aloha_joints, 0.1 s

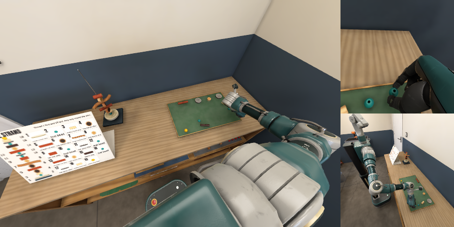R joints -21 67 2 87 27 -83 147, 320 -655 50, 28 -26 -93, -69 -73 0, 5, tips 15 32 125, 15 61 126, 6 44 71, -10 41 63, -21 39 57. Torso joints 726. Base. Head -28 55. Camera 116 -40 687, 51 -26 -82, -46 -89 0
[-0.371, 1.167, 0.041, 1.523, 0.467, -1.456, 2.571, 0.06, 0.015, 0.032, 0.125, 0.015, 0.061, 0.126, 0.006, 0.044, 0.071, -0.010, 0.041, 0.063, -0.021, 0.039, 0.057, 0.726, 0.000, 0.000, 0.000, -0.481, 0.955]

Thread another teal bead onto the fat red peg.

[-0.487, 1.217, 0.144, 1.664, 0.494, -1.491, 2.560, 0.00, 0.015, 0.037, 0.124, 0.016, 0.056, 0.125, 0.006, 0.044, 0.071, -0.010, 0.041, 0.063, -0.021, 0.039, 0.057, 0.726, 0.000, 0.000, 0.000, -0.480, 0.955]
